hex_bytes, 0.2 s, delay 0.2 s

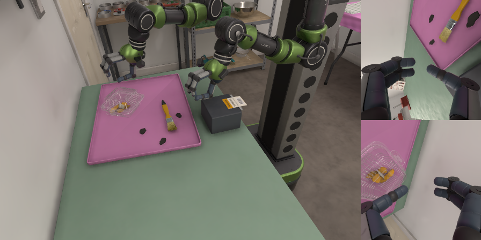R -278 400 734, -72 60 -35, -40 -77 -50, 47, tips 0 -32 129, 12 31 130, -12 32 130. L 10 431 627, -69 52 -50, 42 85 31, 21, tips 0 19 130, 12 -18 130, -12 -19 131. Base. Camera 1411, -5 64 77, 100 7 0

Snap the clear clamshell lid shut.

8107B28498BE7ADB27A038008008008008008008008008008009666917D871E76BD62800800800800800800800800800800800800
